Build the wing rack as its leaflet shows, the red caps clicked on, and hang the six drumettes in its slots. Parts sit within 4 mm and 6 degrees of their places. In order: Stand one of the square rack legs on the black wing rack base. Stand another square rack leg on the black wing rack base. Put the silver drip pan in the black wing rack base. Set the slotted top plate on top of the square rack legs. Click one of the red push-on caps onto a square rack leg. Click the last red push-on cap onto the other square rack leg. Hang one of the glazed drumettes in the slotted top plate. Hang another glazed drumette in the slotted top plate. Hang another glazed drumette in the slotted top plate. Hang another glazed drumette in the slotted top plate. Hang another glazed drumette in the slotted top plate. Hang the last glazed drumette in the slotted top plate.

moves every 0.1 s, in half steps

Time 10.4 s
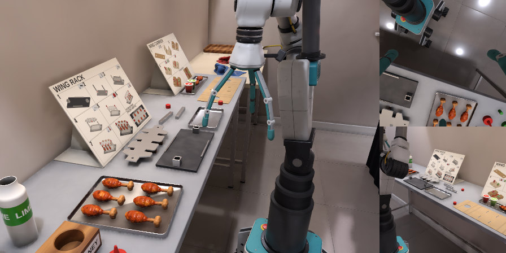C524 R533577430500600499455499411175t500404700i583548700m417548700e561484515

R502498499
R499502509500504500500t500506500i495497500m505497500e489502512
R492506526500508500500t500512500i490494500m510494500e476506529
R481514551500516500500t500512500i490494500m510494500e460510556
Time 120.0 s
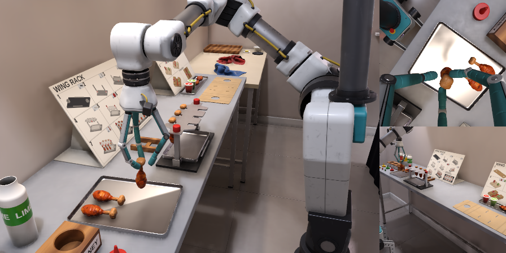C524 R469596414501600500401501514025t500483699i518510699m483509699e525509485

R499496496501500502500
hold
hold
hold
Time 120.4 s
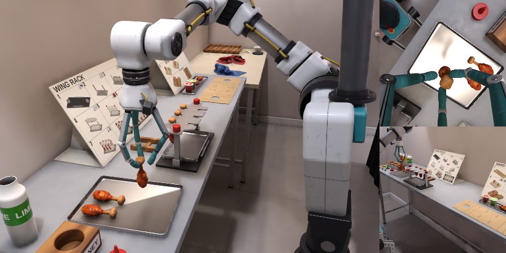C524 R469596414500600500401500514025t500483699i518510699m483509699e526509485

hold
hold
hold
hold
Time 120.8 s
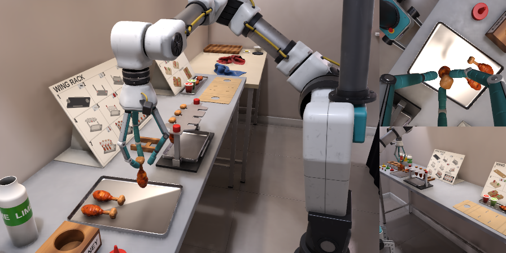C524 R469596414500600500401500514025t500483699i518510699m483509699e526509485

hold
hold
hold
hold
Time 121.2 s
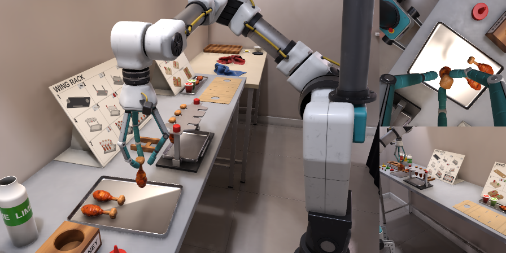C524 R469596414500600500401500514025t500483699i518510699m483509699e526509485

hold
hold
hold
hold
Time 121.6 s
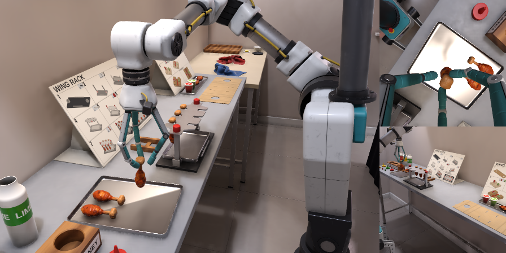C524 R469596414500600500401500514025t500483699i518510699m483509699e526509485

hold
hold
hold
hold
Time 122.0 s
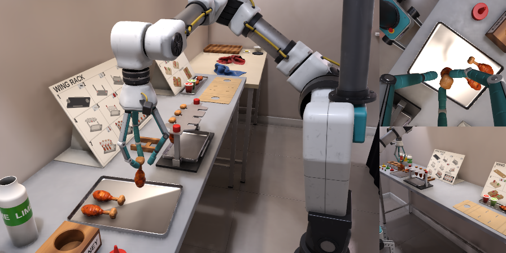C524 R469596414500600500401500514025t500483699i518510699m483509699e526509485

hold
hold
hold
hold
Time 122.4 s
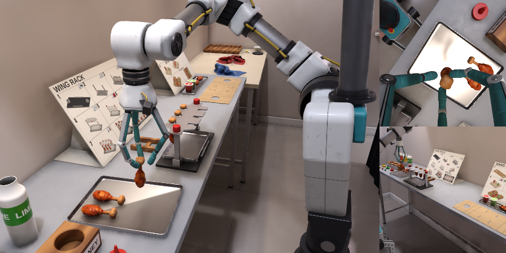C524 R469596414500600500401500514025t500483699i518510699m483509699e526509485

hold
R521498512500504500500i497499499m503499499
R542496530500508500500t500501500i496499499m504499499
R574494555500514500500t500502500i496498499m505498499
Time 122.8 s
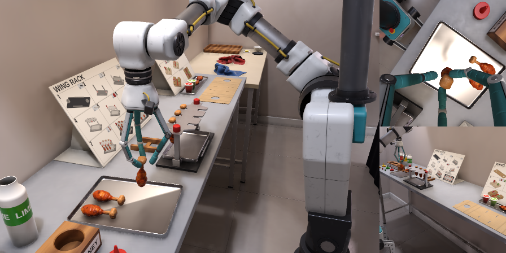C524 R471596416500600500401500516025t500483699i518509699m483509699e527508487

R596492577500518500500i496498499e577478586
R612492589500522500500e596476596
R619492595500522500500e607480597
R621494594499522498500e613488597
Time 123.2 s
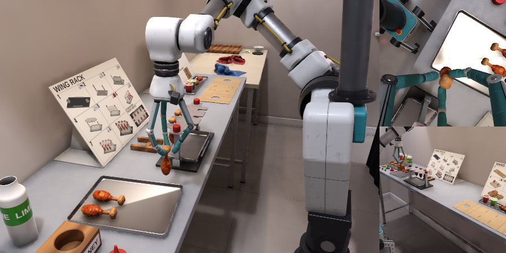C524 R487595429499600500403499526022t500484698i518508699m484507699e541504501

R615494598501520497500e618496593
R605494606501518497500
R589494614501514497500
R572496626
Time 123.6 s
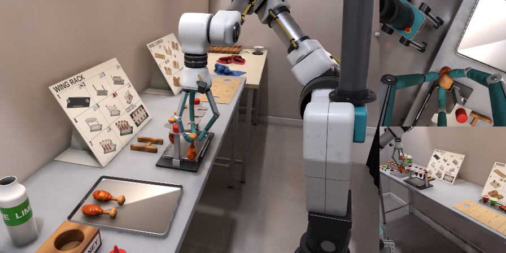C524 R504594446499600500407500536022t500484698i518508699m484507699e560504516

R558498635e621556590
R550500641502502499500e625564582
R546498643e626568574
R546498643e623576564
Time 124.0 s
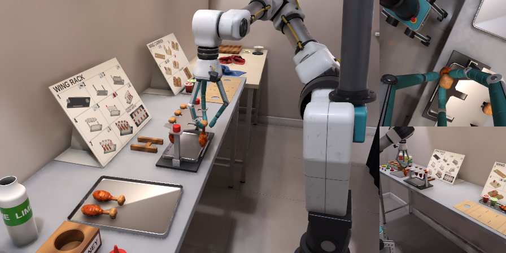C524 R513594468500600499407500538022t500484698i518508699m484507699e580514530

R544498642e618580555
R540498632e605576543
R534498619
R525498599
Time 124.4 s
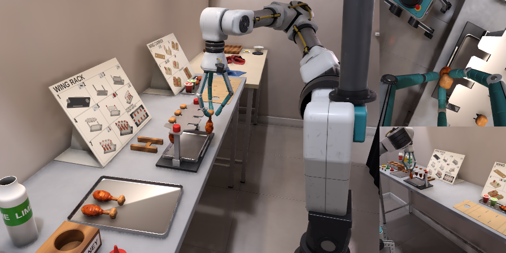C524 R519594490499600499407500538022t500484698i518508699m484507699e597526537

R515500582
R495502559
R475500538
R461500522
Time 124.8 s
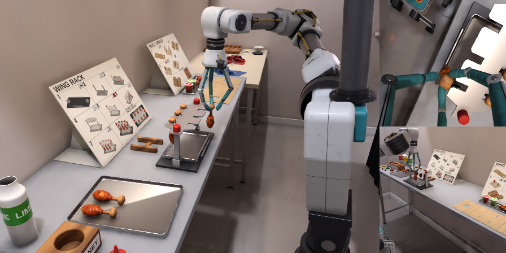C524 R520595502500600500407500538022t500484698i518508699m484507699e602531539

R458502512
R463504508
R472506505
R484506503t500497500i498501499m501501499
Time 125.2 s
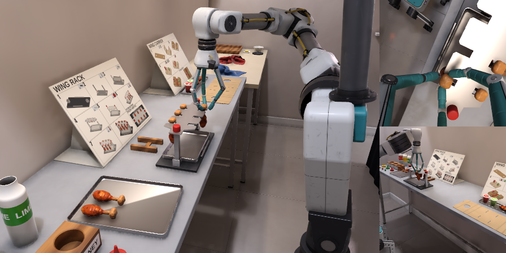C524 R513596504500600500407500538022t500484698i518508699m484507699e597530539

R494504500t500492500i502503500m496504500
Rt500490501i505505501m493506501
Rt500492501i505504501m493505501
hold
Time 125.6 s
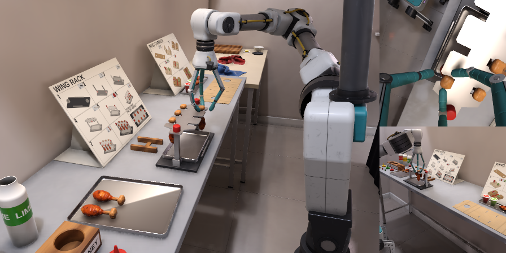C524 R512597504500600500407500538038t500474699i522513699m478513699e597530539

Rm499501500
hold
hold
hold
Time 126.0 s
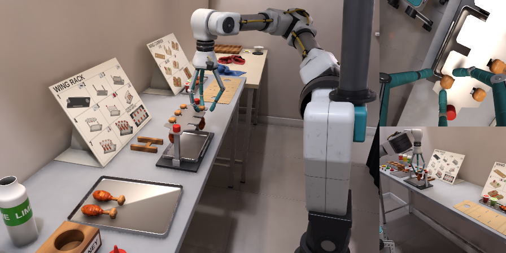C524 R512597504500600500407500538041t500473699i523513700m477514699e597530539

hold
R501480496e505490496
R497462491
R477450463499498498500
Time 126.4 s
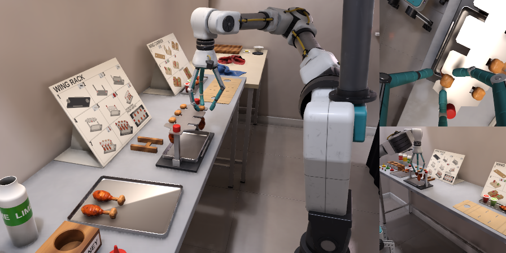C524 R512595504500600500407500538041t500473699i523513700m477514699e597529539

R453452429499496496500
R426466394498496494500e392434461
R410482370497496492500e366434448
R403492357497496492500e356438437
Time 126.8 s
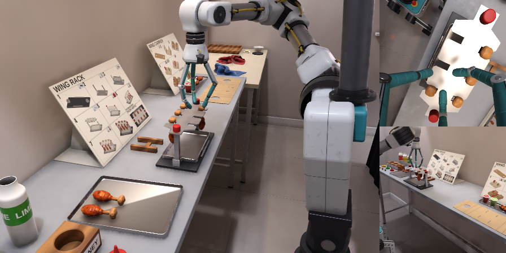C524 R503589491503600499407503536041t500473699i523513700m477514699e582519533

R400498352497496492500e351452428
R400498352496494495500e355462420
R400500352496494495500e355472409
R402504354496494495500e363484407
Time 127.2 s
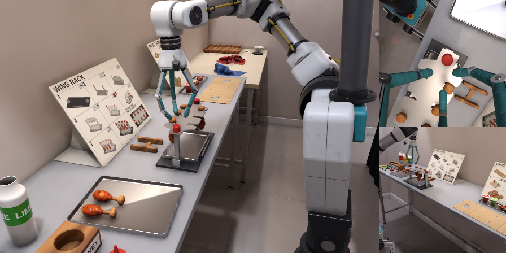C524 R487589468507600498406507533041t500473699i523513700m477514699e558511520

R403514356496496495500e366498402
R406536361496496495500e370514402
R411556368496496495500e376528402
R415578373498494494500e383542402
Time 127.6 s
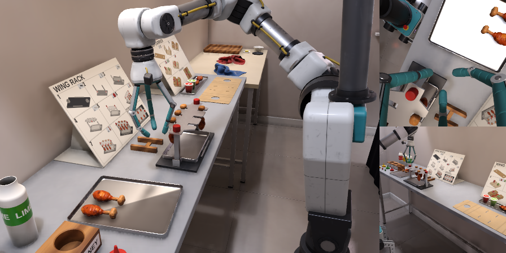C524 R472593446511599497406511531041t500473699i523513700m477514699e537511504

R416592376498494494500e386558401
R417598378498494494500e388570394
R421598383496496495500e397578395
R432586398497496497500e417570404
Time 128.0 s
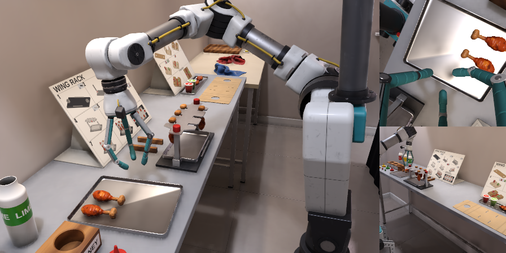C524 R459608428515599496405516528041t500473699i523513700m477514699e519521487

R447568419497498497500
R468542448
hold
hold
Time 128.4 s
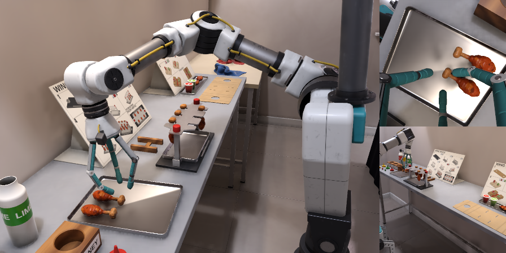C524 R452617417517598495405518527041t500473699i523513700m477514699e511528476

hold
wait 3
R502498499
hold
hold
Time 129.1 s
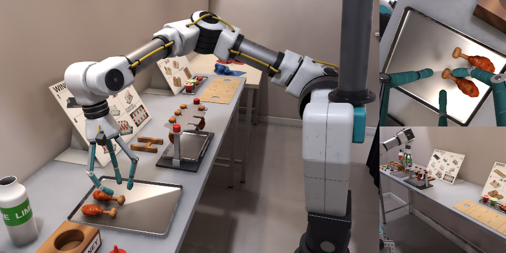C524 R452617417517598495405517527041t500473699i523513700m477514699e511528477

R506528498
R511554494500502500500
R513566494
R511554494t500503500i497498500m502498500
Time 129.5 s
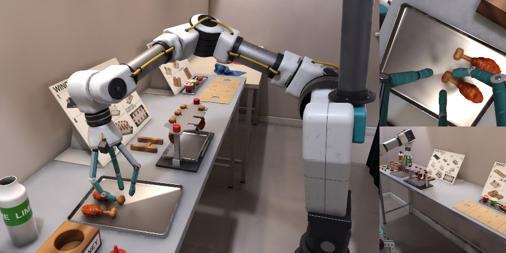C524 R453624417517598495405518527041t500473699i523513700m477514699e510531478

R507532496t500505500i496497500m504497500
R505518496t500505500i496497500
Rt500505500i496498500m504498500
Rt500505500i496498500m504498500
